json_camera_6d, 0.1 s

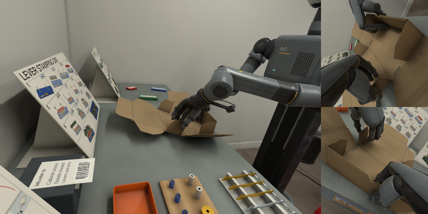R 199 53 837, 0 95 31, -98 6 -19, 0, tips 16 33 123, 23 46 123, 6 47 121, -12 46 120. L 84 66 671, -57 81 15, 16 29 -94, 31, tips 17 -23 124, 26 -70 124, 6 -71 124, -15 -71 121. Base. Camera 369, 11 -92 -38
{"right": {"position": [0.199, 0.053, 0.837], "rotation": [0.201, 0.306, -0.931, -0.980, 0.060, -0.192], "gripper": 0.000, "thumb": [0.016, 0.033, 0.123], "index": [0.023, 0.046, 0.123], "middle": [0.006, 0.047, 0.121], "ring": [-0.012, 0.046, 0.120]}, "left": {"position": [0.084, 0.066, 0.671], "rotation": [0.809, 0.509, 0.293, 0.160, 0.288, -0.944], "gripper": 0.031, "thumb": [0.017, -0.023, 0.124], "index": [0.026, -0.070, 0.124], "middle": [0.006, -0.071, 0.124], "ring": [-0.015, -0.071, 0.121]}, "base": [0.000, 0.000, 0.000]}

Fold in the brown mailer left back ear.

{"right": {"position": [0.196, 0.068, 0.845], "rotation": [0.194, 0.312, -0.930, -0.981, 0.071, -0.180], "gripper": 0.000, "thumb": [0.021, 0.066, 0.109], "index": [0.023, 0.034, 0.116], "middle": [0.006, 0.042, 0.120], "ring": [-0.013, 0.043, 0.119]}, "left": {"position": [0.081, 0.069, 0.672], "rotation": [0.811, 0.506, 0.292, 0.160, 0.289, -0.944], "gripper": 0.022, "thumb": [0.017, -0.028, 0.124], "index": [0.026, -0.066, 0.124], "middle": [0.006, -0.066, 0.124], "ring": [-0.015, -0.066, 0.121]}, "base": [0.000, 0.000, 0.000]}
